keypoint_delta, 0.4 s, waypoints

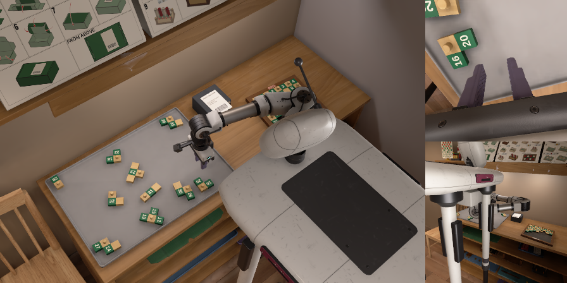R -4 1520 968, 1 100 1, -52 0 85, 31. Base. Camera 1593, 2 82 57, 100 -3 0

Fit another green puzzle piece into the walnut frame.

R486510476499500498496501496 B500500500
